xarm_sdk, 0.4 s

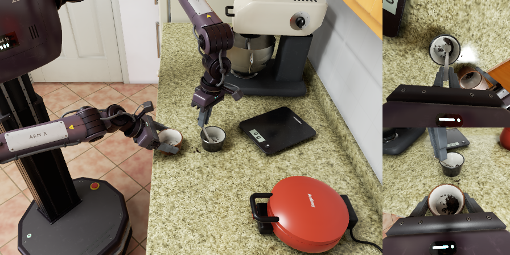R 453 226 35, 43 66 -62, 84 -54 0, 83. L 509 324 81, -6 -14 -99, 3 -99 14, 11. Camera 962 -299 762, -46 57 -68, 77 64 2
right.set_servo_cartesian([452.6, 226.0, 34.8, -180.0, -52.0, 57.1])
right.set_gripper_position(641)
left.set_servo_cartesian([508.5, 323.5, 80.6, 172.2, 3.6, 1.3])
left.set_gripper_position(87)

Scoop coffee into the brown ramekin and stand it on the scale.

right.set_servo_cartesian([452.5, 225.9, 35.2, -180.0, -52.1, 57.1])
right.set_gripper_position(541)
left.set_servo_cartesian([507.8, 327.9, 83.4, 175.0, 6.3, -6.3])
left.set_gripper_position(1)
